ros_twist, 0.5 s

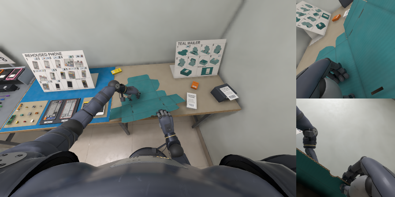R 372 -57 939, 81 25 -53, 51 15 85, 0, tips 14 40 123, 20 53 124, 4 54 124, -12 53 122, -28 54 110. L 546 118 840, 1 0 -100, -44 90 0, 37, tips 15 -21 124, 21 -72 125, 4 -73 125, -12 -73 122, -28 -75 109. Base. Head 1 57. Camera 117 1 1509, 54 1 -84, 2 -100 0

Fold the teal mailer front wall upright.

right_twist: {linear: {x: 0.102, y: 0.030, z: 0.108}, angular: {x: -0.07, y: 0.22, z: 0.01}}
right_gripper: {position: 0.000}
right_thumb: {thumb_x: 0.000, thumb_y: 0.000, thumb_z: 0.000}
right_index: {index_x: 0.000, index_y: 0.000, index_z: 0.000}
right_middle: {middle_x: 0.000, middle_y: 0.000, middle_z: 0.000}
right_ring: {ring_x: -0.001, ring_y: -0.002, ring_z: -0.002}
right_little: {little_x: 0.002, little_y: -0.002, little_z: -0.002}
left_twist: {linear: {x: 0.000, y: 0.000, z: -0.001}, angular: {x: 0.00, y: 0.00, z: 0.00}}
left_gripper: {position: 0.030}
left_thumb: {thumb_x: 0.003, thumb_y: -0.011, thumb_z: 0.001}
left_index: {index_x: 0.000, index_y: 0.008, index_z: -0.002}
left_middle: {middle_x: 0.000, middle_y: 0.002, middle_z: 0.000}
left_ring: {ring_x: 0.000, ring_y: 0.000, ring_z: 0.000}
left_little: {little_x: 0.000, little_y: 0.000, little_z: 0.000}
cmd_vel: {linear: {x: 0.000, y: 0.000}, angular: {z: 0.000}}
head: {pan: 0.00, tilt: 0.00}
